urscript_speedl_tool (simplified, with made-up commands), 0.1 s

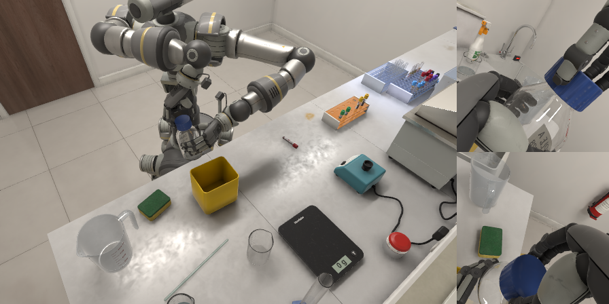R -128 574 651, 19 98 -7, -93 16 -32, 39, tips 13 12 104, 20 64 105, 5 63 105, -8 33 55, -18 33 49. L -123 638 646, -96 27 -4, -2 8 100, 57, tips 13 -6 104, 18 -75 105, 3 -76 105, -11 -77 102, -24 -81 90. Camera 857, 1 74 68, 100 -2 0

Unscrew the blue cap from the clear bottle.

right: speedl(in_tool([0.004, 0.005, 0.000, -0.05, 0.04, -0.54]), a=5)
right: rq_move(181)
right: set_thumb([-0.013, -0.067, 0.058])
right: set_index([-0.002, 0.023, 0.020])
right: set_middle([0.000, 0.028, 0.016])
right: set_ring([0.000, 0.000, 0.000])
right: set_little([0.000, 0.000, 0.000])
left: speedl(in_tool([-0.005, 0.005, -0.010, -0.15, -0.05, -0.03]), a=5)
left: rq_move(123)
left: set_thumb([0.000, 0.000, 0.000])
left: set_index([0.000, 0.000, 0.000])
left: set_middle([0.000, 0.000, 0.000])
left: set_ring([0.000, 0.000, 0.000])
left: set_little([0.000, 0.000, 0.000])
